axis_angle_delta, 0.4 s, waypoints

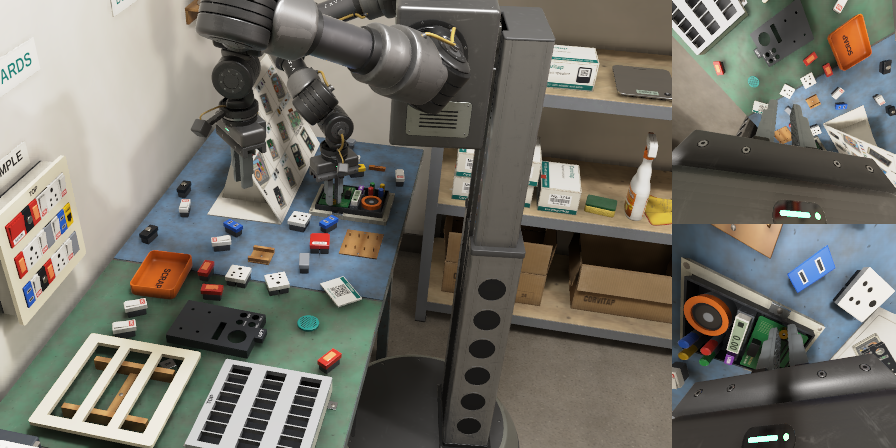R 261 -135 42, 0 0 -100, 85 52 0, 12. L 400 255 324, 0 0 -100, 61 -79 0, 20. Base. Camera 139 1442 1045, 6 -82 -56, -100 -8 2

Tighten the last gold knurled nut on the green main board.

right position: 0.0 0.0 0.0; rotation: 0.01 0.00 -1.00 58.7; gripper: 0.0
left position: 0.0 0.0 0.0
base: 0.0 0.0 0.0
